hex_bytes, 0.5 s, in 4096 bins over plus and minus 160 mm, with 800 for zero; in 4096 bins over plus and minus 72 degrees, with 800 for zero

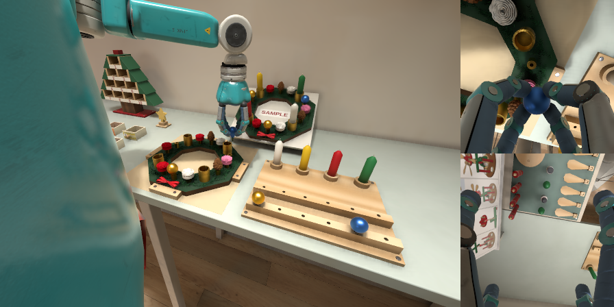R 512 -92 -59, 0 100 0, -55 0 83, 126, tips 0 -73 123, 72 0 123, 0 72 123, -72 0 123. L 7 212 474, -1 100 0, 73 1 68, 20, tips 0 16 123, 17 0 123, 0 -17 123, -16 0 123. Base. Head 57 31. Camera 314, 0 51 86, 100 0 0

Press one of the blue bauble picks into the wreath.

8008008008008008000008008008008008008008008008008008008008757F78887FF7FF7F0F47800800800800800800800800800800800800800800800800800
